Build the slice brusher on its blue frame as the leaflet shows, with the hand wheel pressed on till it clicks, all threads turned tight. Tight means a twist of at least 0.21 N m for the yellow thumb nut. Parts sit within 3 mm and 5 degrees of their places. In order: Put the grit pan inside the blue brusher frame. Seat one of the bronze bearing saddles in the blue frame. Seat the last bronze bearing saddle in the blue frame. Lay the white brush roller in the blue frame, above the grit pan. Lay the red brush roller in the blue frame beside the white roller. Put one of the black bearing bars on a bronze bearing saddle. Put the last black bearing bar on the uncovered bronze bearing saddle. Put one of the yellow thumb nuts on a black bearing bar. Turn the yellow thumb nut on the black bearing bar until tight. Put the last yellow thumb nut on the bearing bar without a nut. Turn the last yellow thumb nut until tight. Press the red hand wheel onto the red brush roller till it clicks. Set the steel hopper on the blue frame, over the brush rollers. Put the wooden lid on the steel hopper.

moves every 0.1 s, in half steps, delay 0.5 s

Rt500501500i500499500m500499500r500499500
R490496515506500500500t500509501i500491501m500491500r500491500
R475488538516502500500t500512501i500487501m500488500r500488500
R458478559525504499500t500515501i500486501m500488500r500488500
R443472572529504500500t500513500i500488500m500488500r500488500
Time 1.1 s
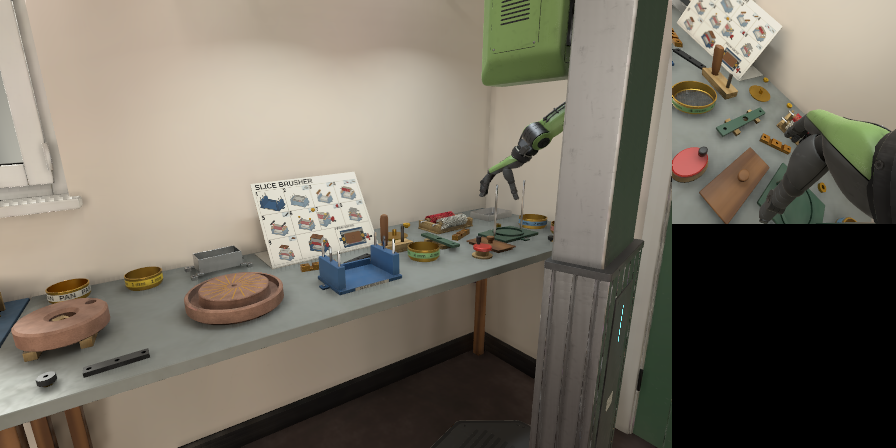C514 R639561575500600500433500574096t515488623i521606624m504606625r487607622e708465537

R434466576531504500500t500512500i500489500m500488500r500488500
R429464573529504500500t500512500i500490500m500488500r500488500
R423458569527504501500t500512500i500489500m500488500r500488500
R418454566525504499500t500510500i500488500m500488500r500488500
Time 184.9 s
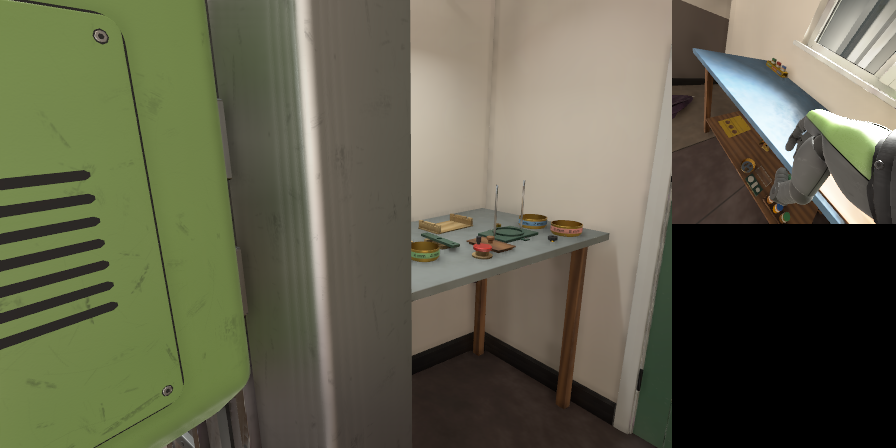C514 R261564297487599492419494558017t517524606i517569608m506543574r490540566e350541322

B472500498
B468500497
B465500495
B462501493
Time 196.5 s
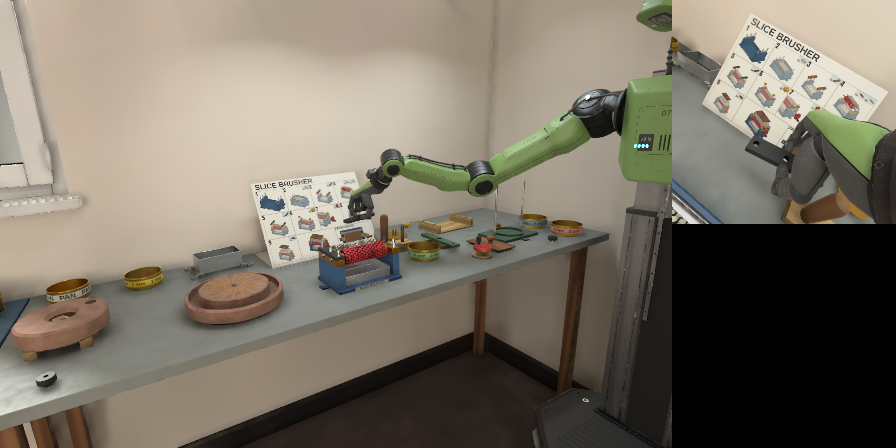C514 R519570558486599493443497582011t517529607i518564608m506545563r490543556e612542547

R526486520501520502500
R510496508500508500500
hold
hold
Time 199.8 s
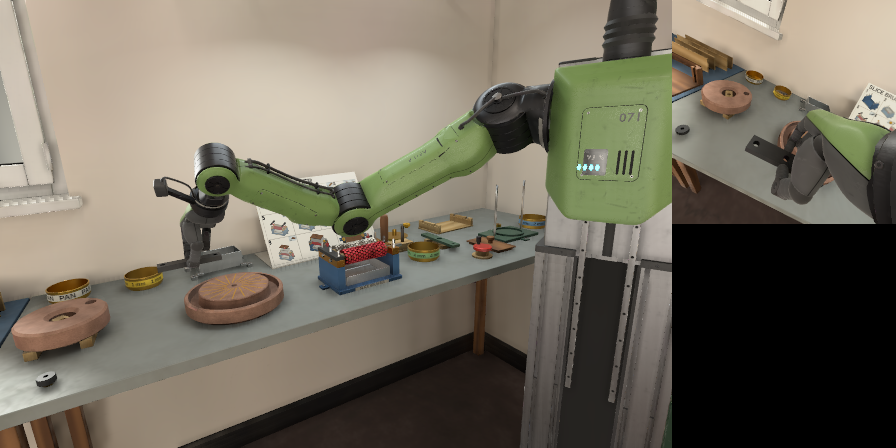C514 R425559419483598491452500588011t517529607i518564608m506545563r490543556e504539439

B564502531
B560502530
B556502528
B552502525
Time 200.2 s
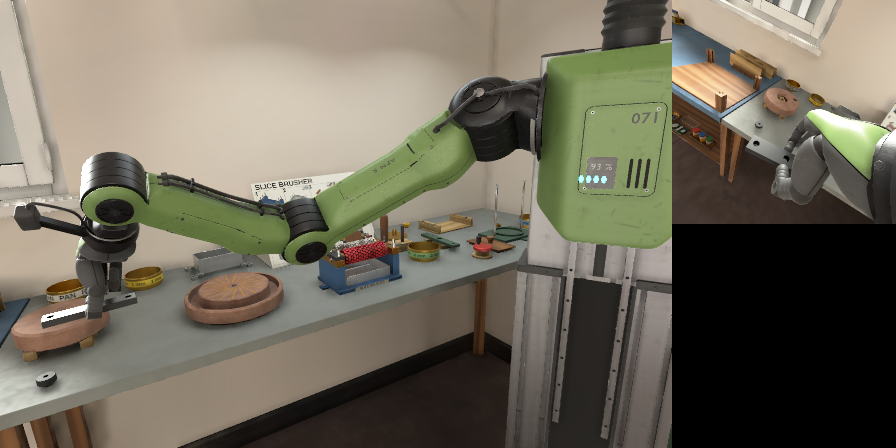C514 R406559367484598489442500581011t517529607i518564608m506545563r490543556e480539392

B548502523
B543501521
B537501517
R501496504 B532501515
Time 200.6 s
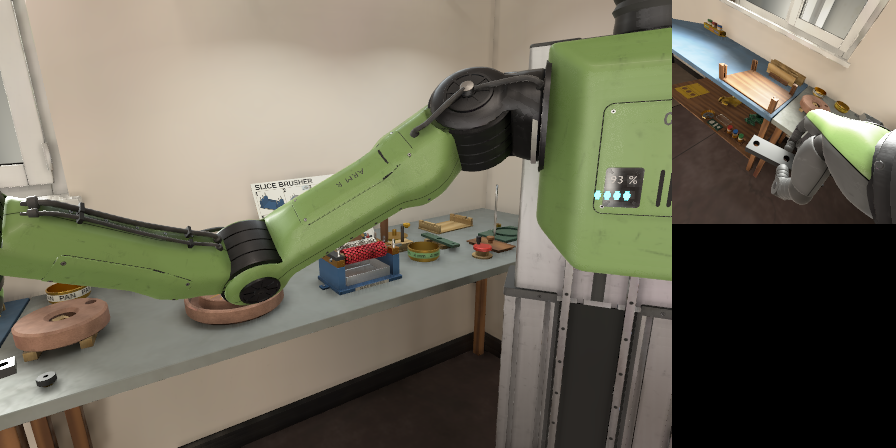C514 R397559331485598488435500576011t517529607i518564608m506545563r490543556e470539367

B527501513
B521501509
B515501505
B509500503
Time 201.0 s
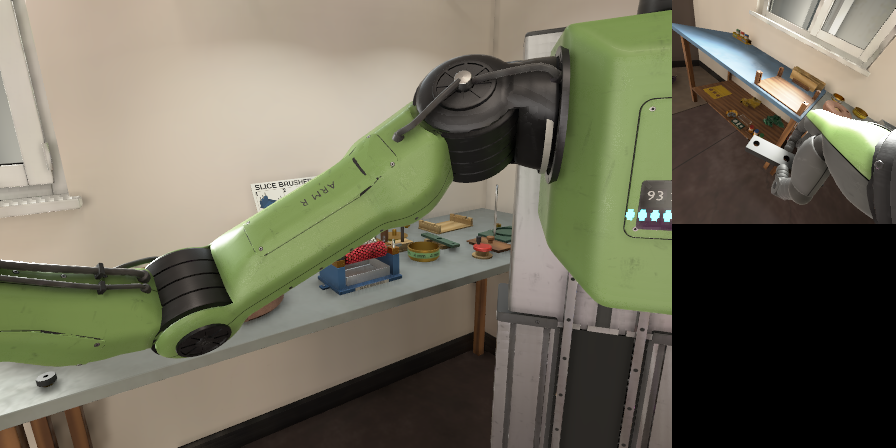C514 R392559298486598487430500571011t517529607i518564608m506545563r490543556e462539340

hold
B500500498
B500500493
B500500485
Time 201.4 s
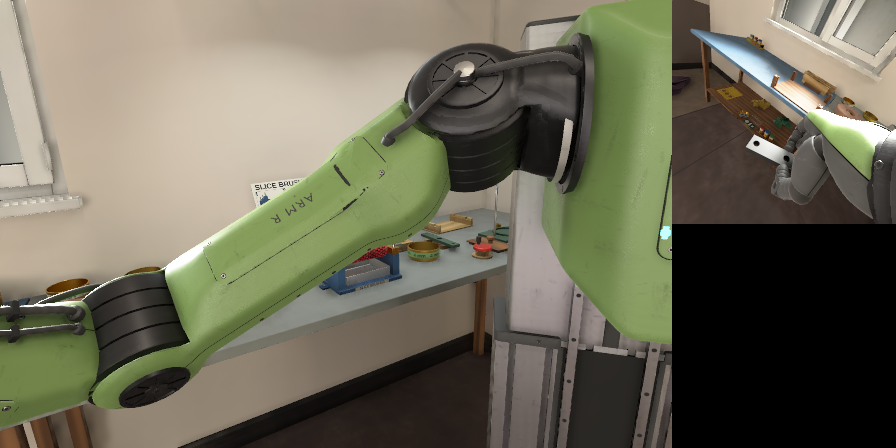C514 R389559279487598486427499568011t517529607i518564608m506545563r490543556e457539323

B500500477
B500500469
R501498504 B500500463
B500500456
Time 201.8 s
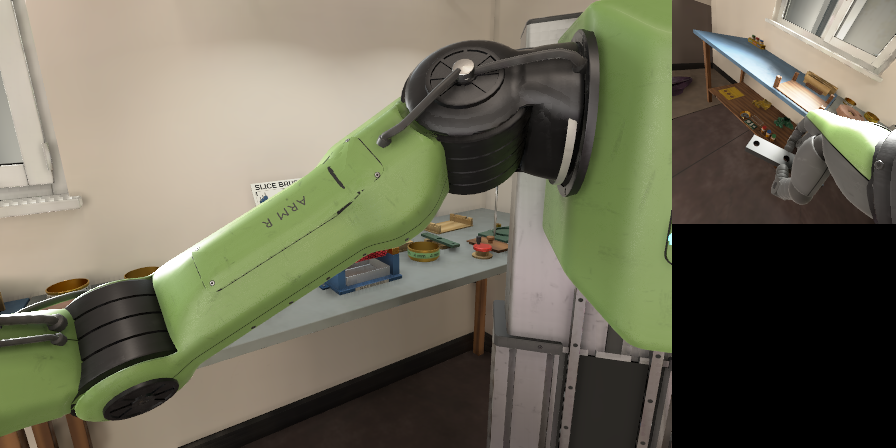C514 R389558279486598486428500569011t517529607i518564608m506545563r490543556e457539323

R501498502 B500500450
B500500444
R501498502 B500500439
B500500434
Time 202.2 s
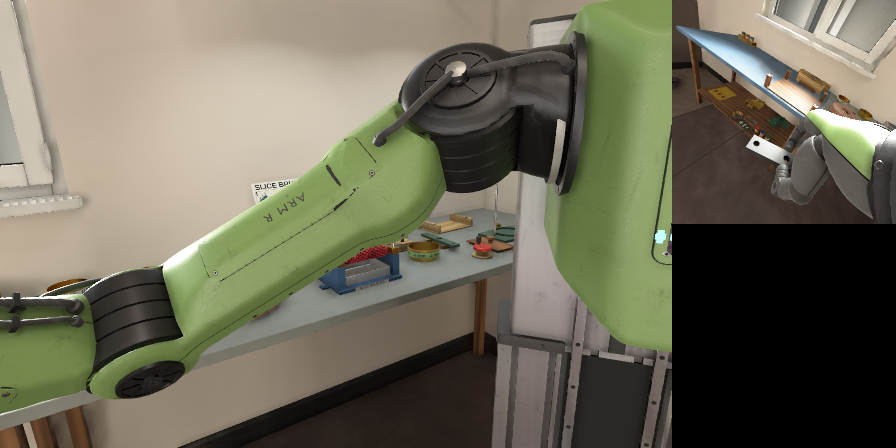C514 R385558290486598487432500573011t517529607i518564608m506545563r490543556e456539330

R501498502500502500500 B501501429
B501501425
B500501421
B500501419
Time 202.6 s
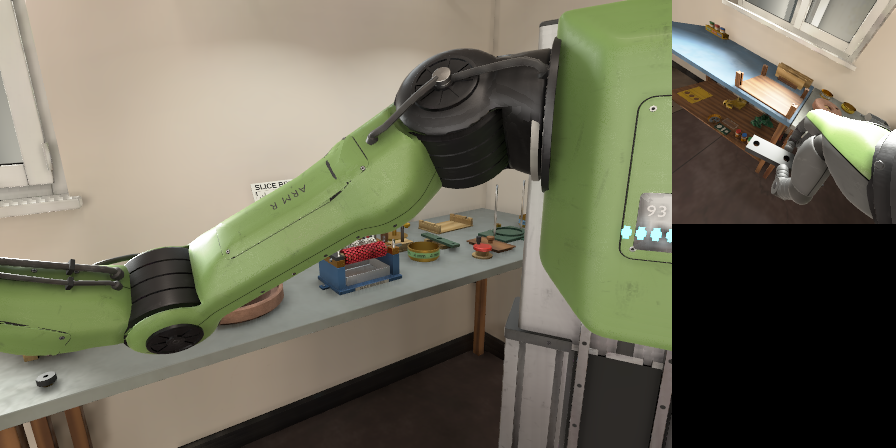C514 R380559322484598490444499583011t517529607i518564608m506545563r490543556e456539352

R502496501 B500501416
B501501414
B500501411
R502498499 B501501411
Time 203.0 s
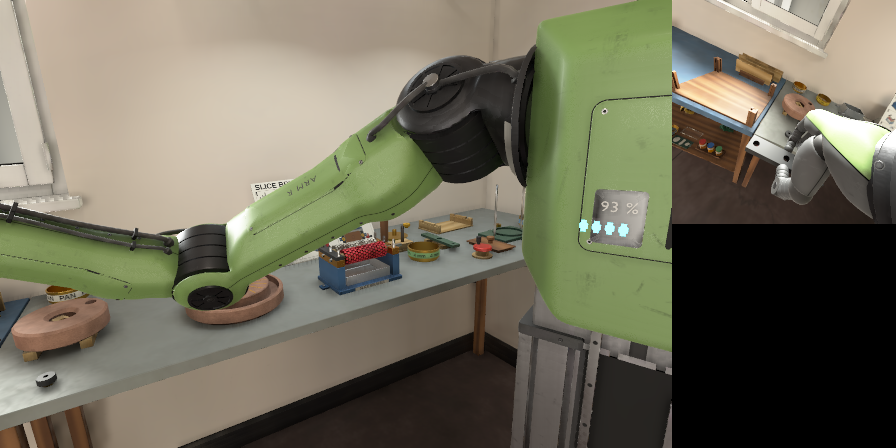C514 R380559357482598493461500592011t517529607i518564608m506545563r490543556e460539370

B501501410
B501501411
B500501411
B500501412
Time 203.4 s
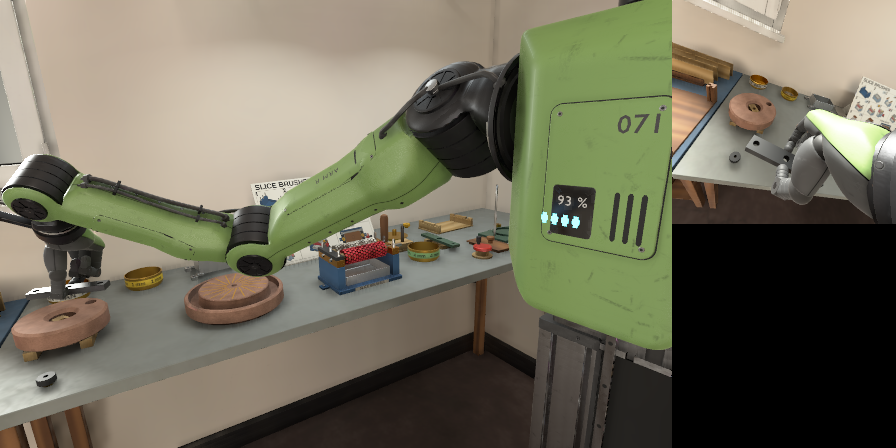C514 R390558404481598497484500599011t517529607i518564608m506545563r490543556e471539397

B501501414
B501501417
B501501420
B501501424
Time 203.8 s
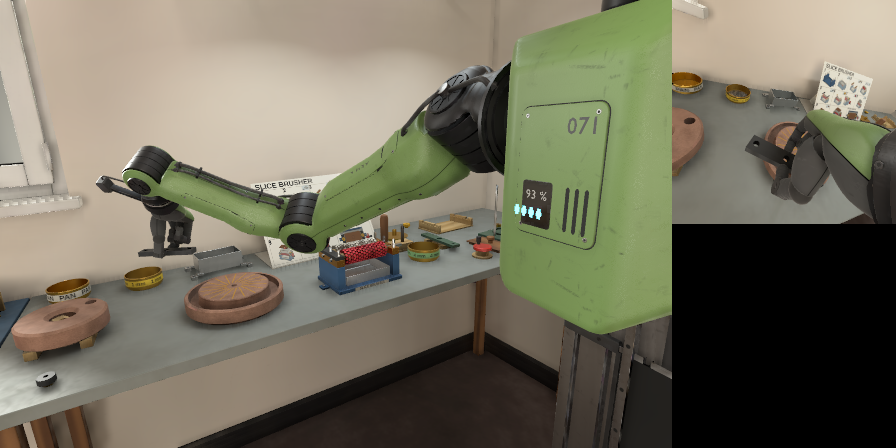C514 R413559449481598502510500600011t517529607i518564608m506545563r490543556e489539422

B501501428
B501501432
B501501436
R499498498 B501501442
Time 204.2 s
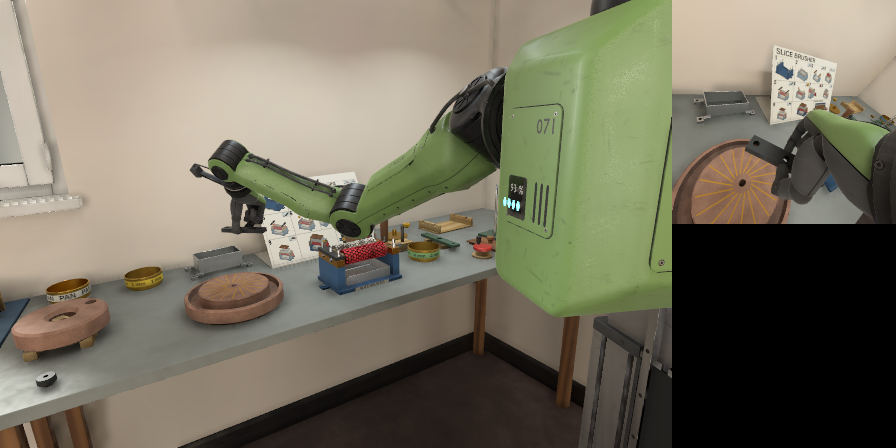C514 R445559485482598507534500594011t517529607i518564608m506545563r490543556e513539441

B501501447
B501501454
B501501460
R499498496 B500501466
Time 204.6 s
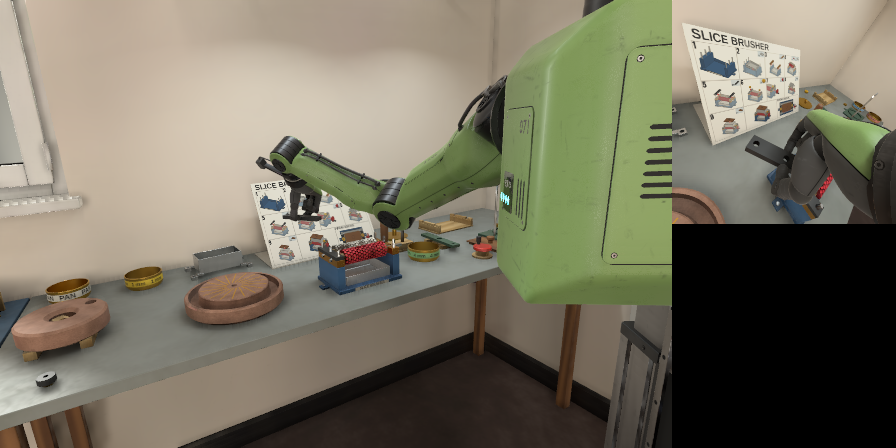C514 R479559510484598510553500585011t517529607i518564608m506545563r490543556e536539452

B500501473
R499498498 B501501481
B501501488
R495498497502498499500 B501501493
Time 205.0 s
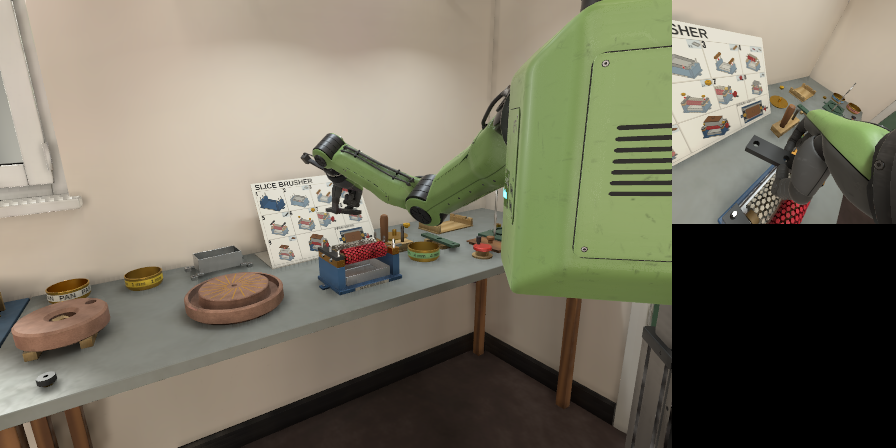C514 R507559523486598513565500576011t517529607i518564608m506545563r490543556e554539457

hold
R501496498500500500500
R500498500
R500498500
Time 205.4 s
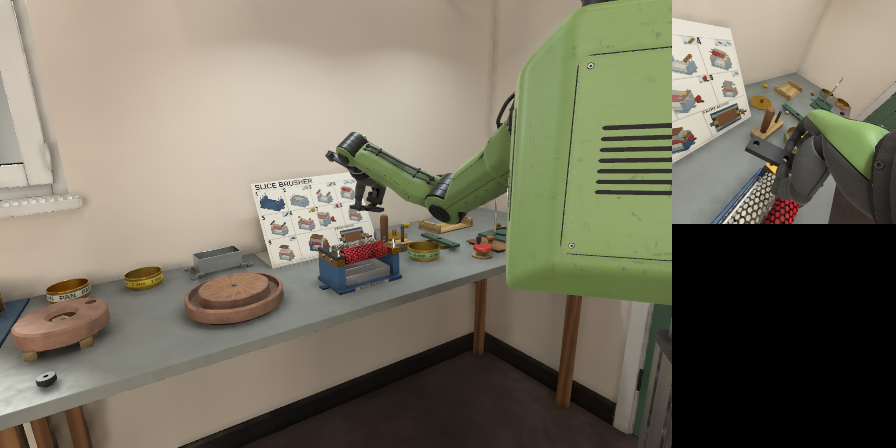C514 R522558527487598514571500570011t517529607i518564608m506545563r490543556e563539458

hold
hold
R513522494500510500500 B500500500
R525546491502522499500
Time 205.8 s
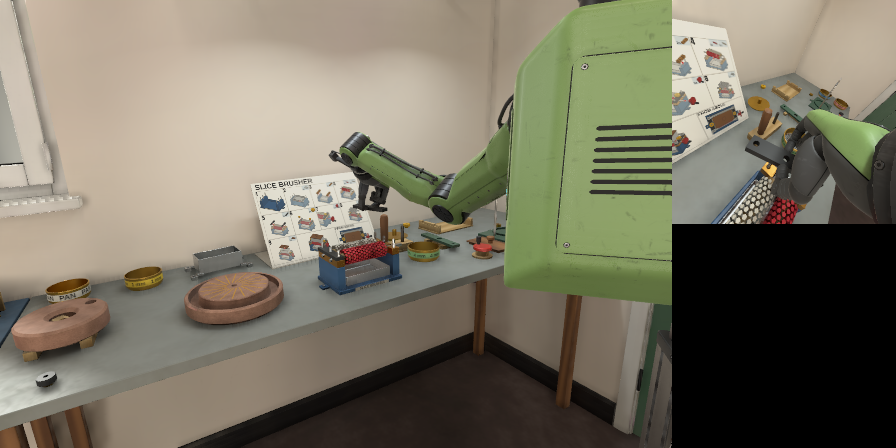C514 R524558528487598515572499570011t517529607i518564608m506545563r490543556e565539458

R536562488502528501500
R539562489504530501500
R534552489502526499500
R526536491502518499500
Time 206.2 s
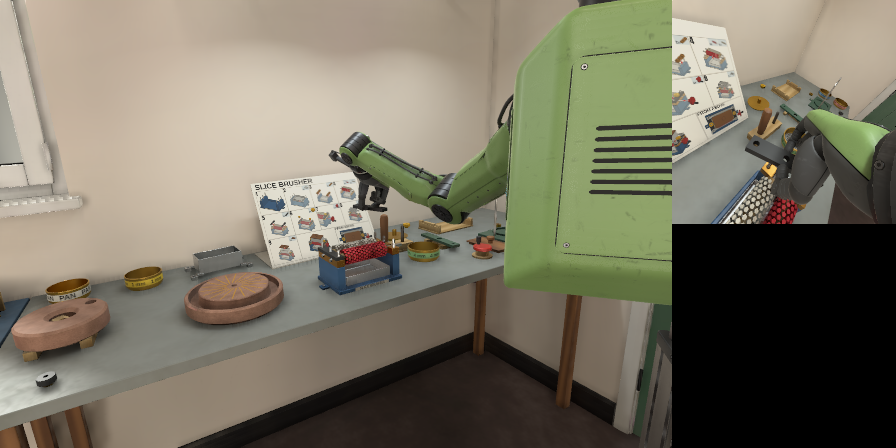C514 R524559528487598514572500569011t517529607i518564608m506545563r490543556e565539458

R515518494502510499500
R507508496
hold
hold
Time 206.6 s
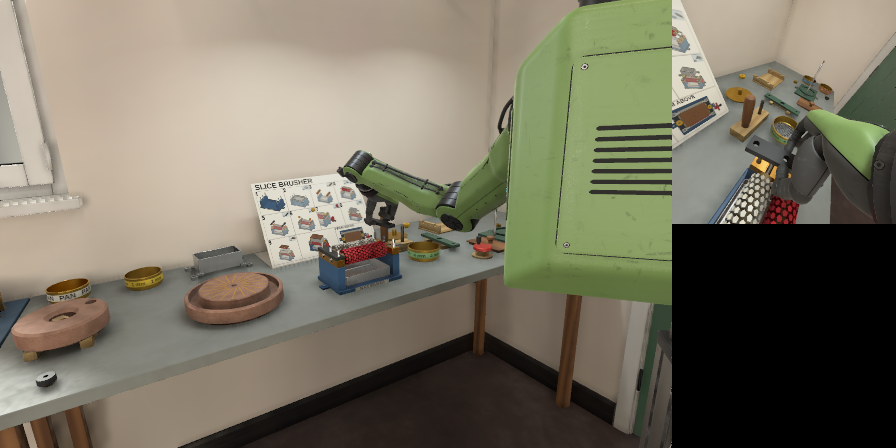C514 R531571526490598519584499554011t517529607i518564608m506545563r490543556e569543456

hold
R498498499498500501500
R498500499
R498504499498502501500
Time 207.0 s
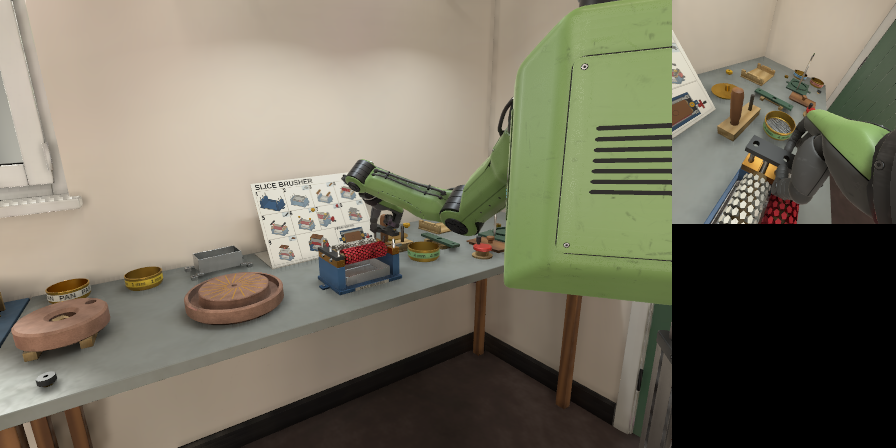C514 R534575525491598520588498548011t517529607i518564608m506545563r490543556e570545455

R499506498
R500508500
R500508500
R500510500
R499510498
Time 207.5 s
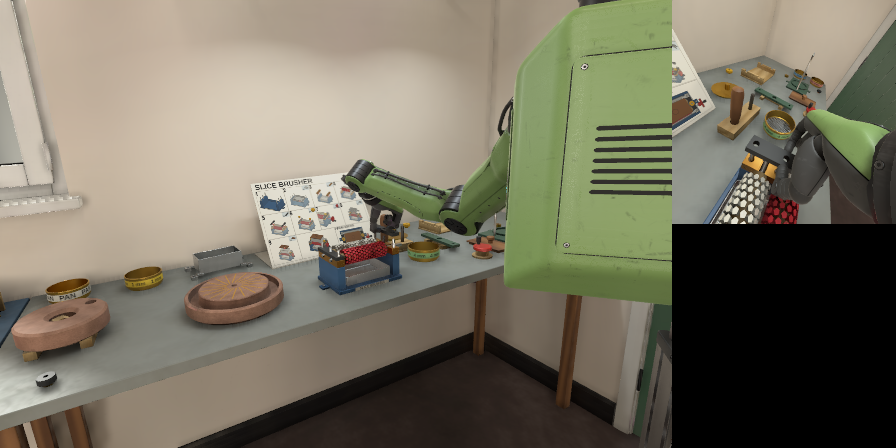C514 R534576525491598519588498548011t517529607i518564608m506545563r490543556e570545455

R499508498
R500508500
R500508500500500500500
R500508500
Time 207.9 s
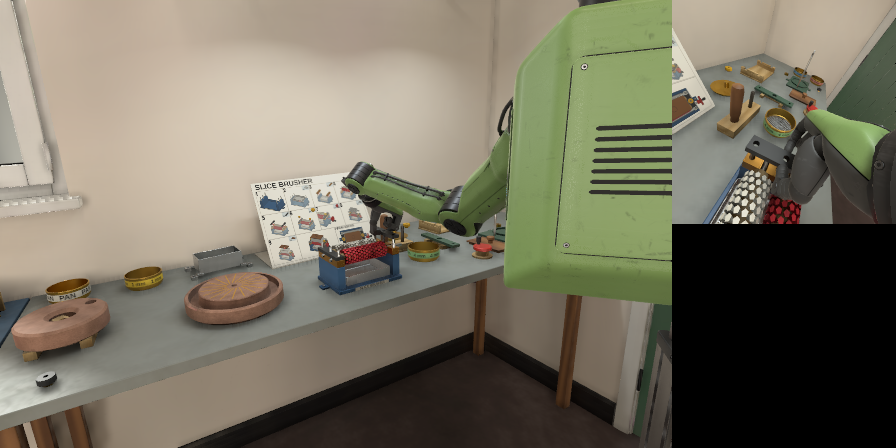C514 R534577525491598519588499547011t517529607i518564608m506545563r490543556e570546455

R500508500
R500510500
hold
R500502500
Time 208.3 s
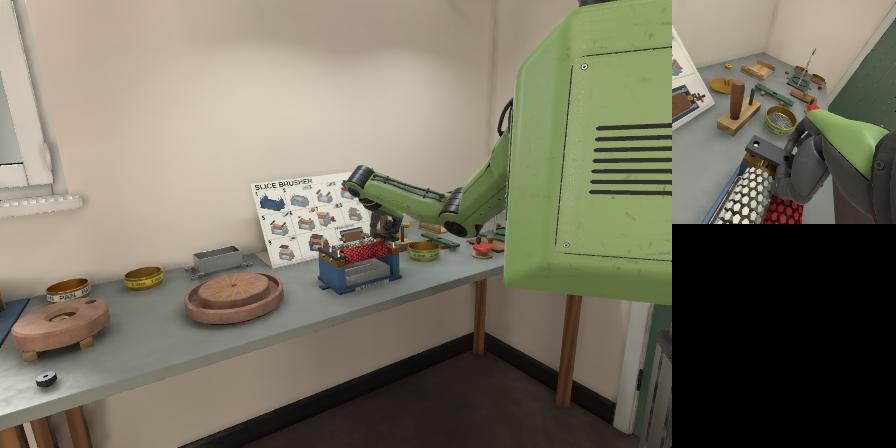C514 R534580525491598519588499547011t517529607i518564608m506545563r490543556e570546454

hold
hold
R502500499t501503499i501496498
Rt500501500i500499500
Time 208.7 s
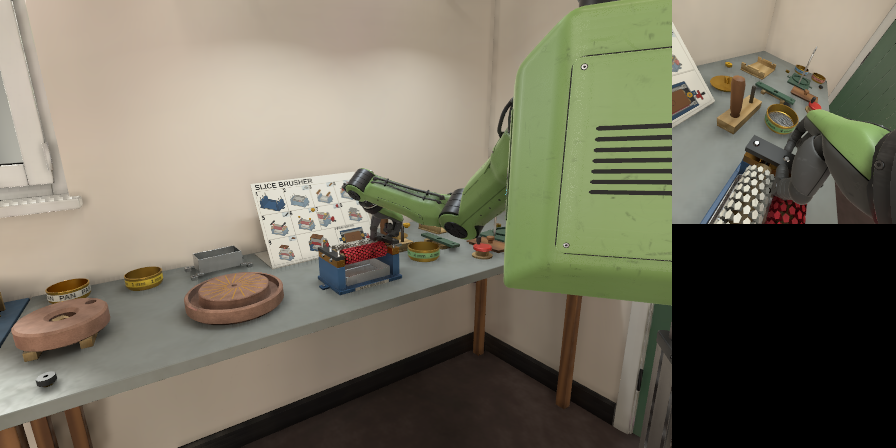C514 R534582525491598519588499547011t517529607i518564608m506545563r490543556e570547454

R502498501t500498500i500502500
Rt499497500i499503500
R502496501t499496501i499504500
R502496501t499496499i499505499m500499503r500499503
R500488500t500499499m500498507r500497506
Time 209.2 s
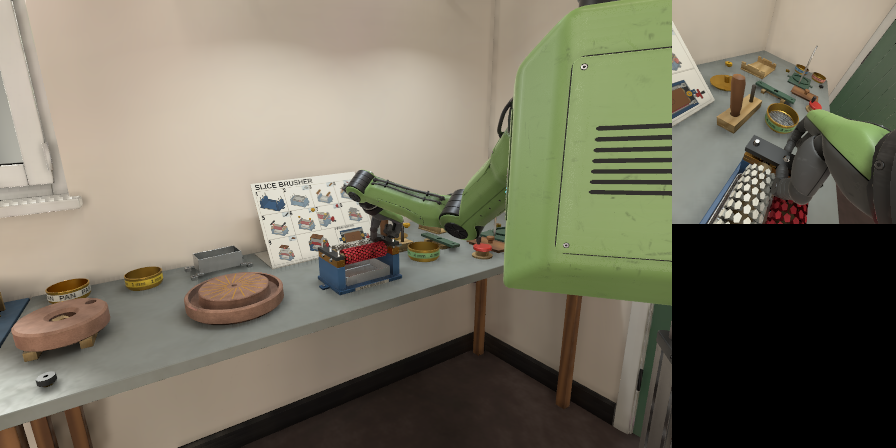C514 R534583525491598519588499547011t518529607i518563608m506545563r490543556e570547454

R498480499m500498507r500497507
R497470497m500499507r500499506
R498470499m500500505r500500504
R499480498r500500503
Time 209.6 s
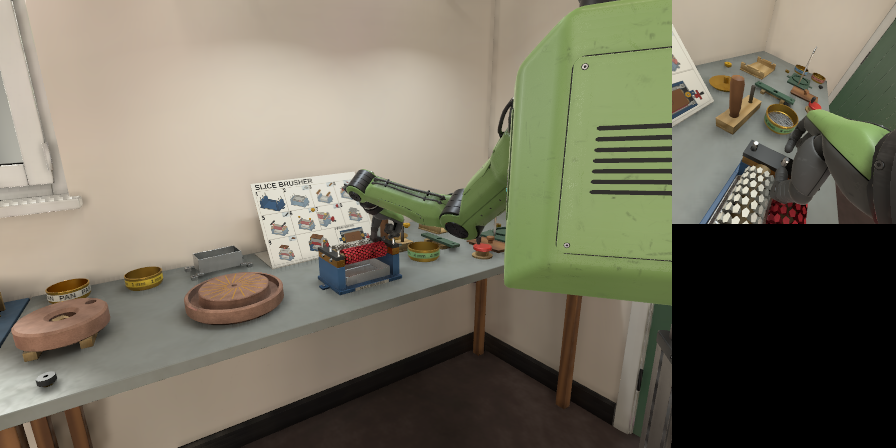C514 R534582526491598519588499547017t517525608i517567609m506545563r490543556e570547454

R499492498i500499500
hold
R500500500500500500500
Rm500500501
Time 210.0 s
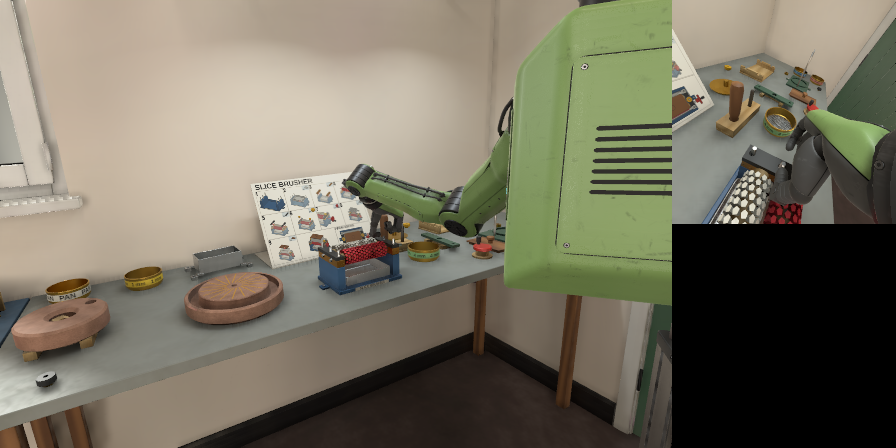C514 R534577525491598519588499547017t517524607i517570608m506543572r490541564e570545455

hold
hold
R500502500
hold
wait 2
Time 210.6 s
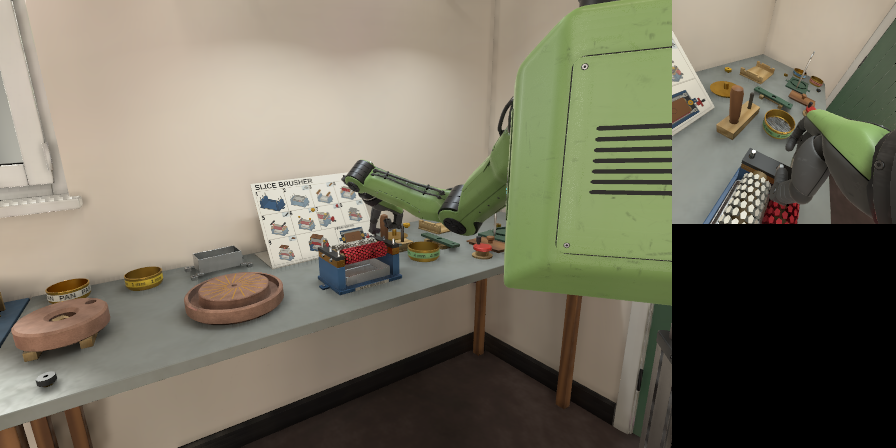C514 R534576525491598519588499547017t517524607i517569608m506543574r490540566e570545455

R495480497499492498500
R486458494501484498500
R473442485503470495500
R462440475504456491500
R456438466505446488500
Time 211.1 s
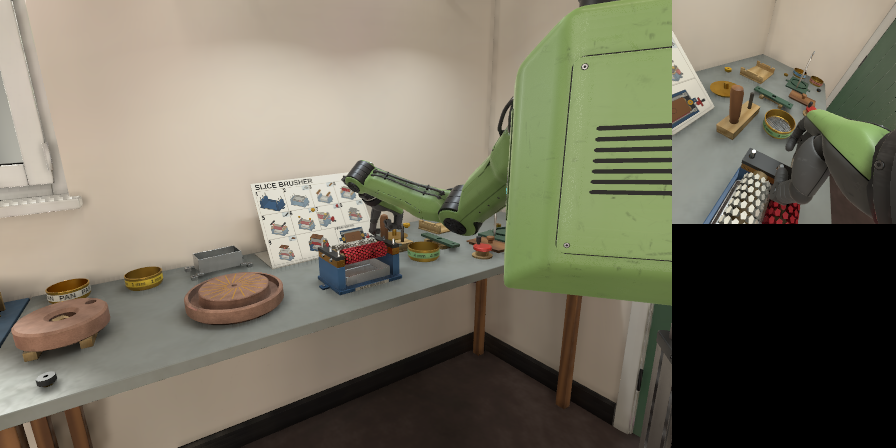C514 R534576525491598519588499547017t517525607i517569608m506543574r490540566e570545455

R454436459506442486500
R456436452508440483500
R459438449512440482500
R464442443513442480500
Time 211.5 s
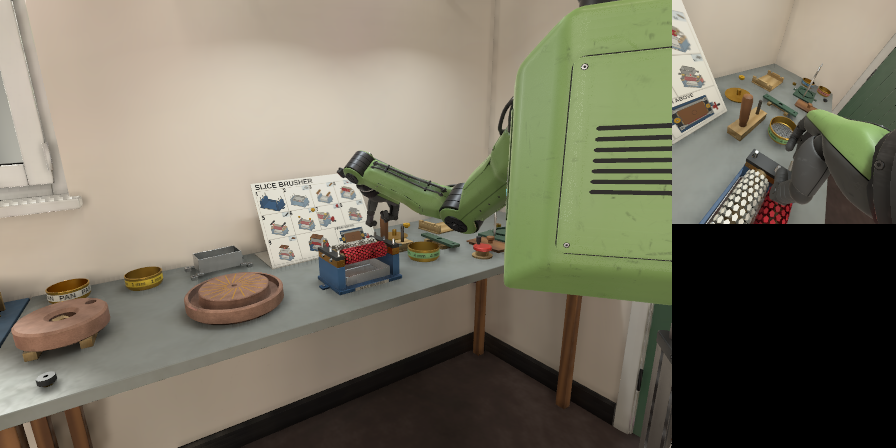C514 R530568523491598519580496560017t517525607i517569608m506543574r490540566e570544456

R469442440515444479500
R475448440515448479500
R480452443515454479500
R485462452514462482500
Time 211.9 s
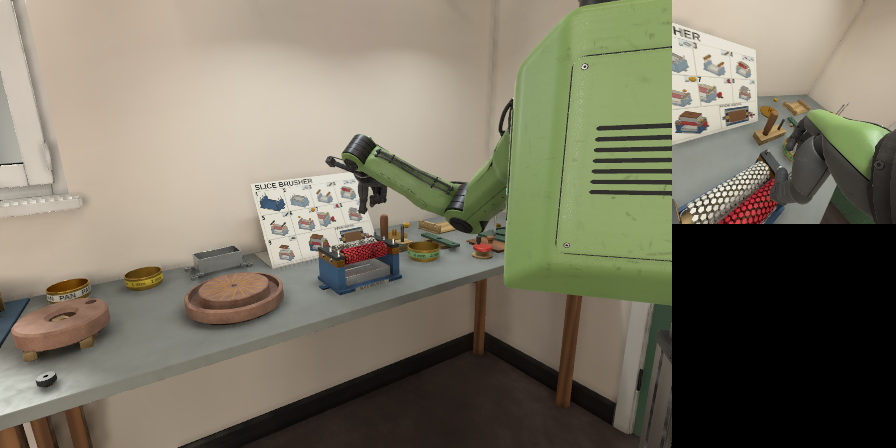C514 R521555515494598521547484587017t517524607i517569608m506543574r490540566e573545456

R489472461511472487500
R494486479506484492500
hold
R498500499
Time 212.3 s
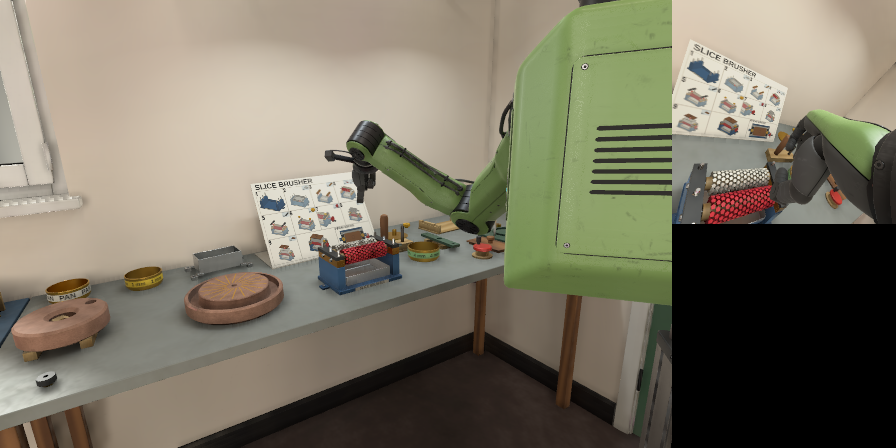C514 R516543503499595530508470595017t517524607i517569608m506543574r490540566e576545456

hold
hold
hold
Rt500499501i500501502
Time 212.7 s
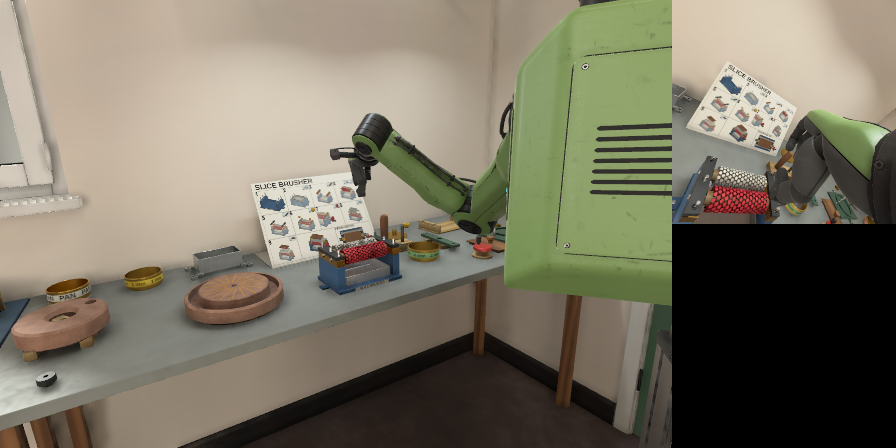C514 R514538497501593537489464592017t517524607i517569608m506543574r490540566e577545455

Rt501494508i500509511m499501511
Rt500482516i501522517m499510532
Rt500471515i504530513m499538546
Rt500472508i506522506m501559537
Rt499481501i503513500m501544518
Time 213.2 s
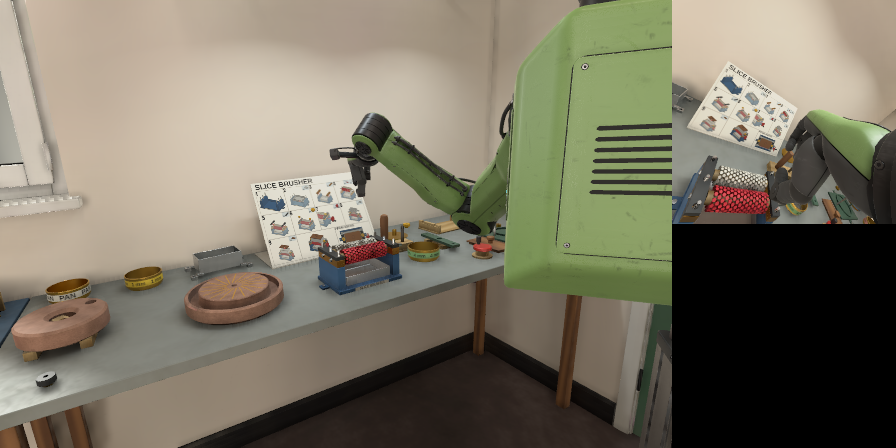C514 R514538497501593536489464593017t517524607i517569608m506543574r490540566e577545455

Rt498492499i503505499m501527502
Rt498497499m501511499
hold
Rm500503500 B500500498
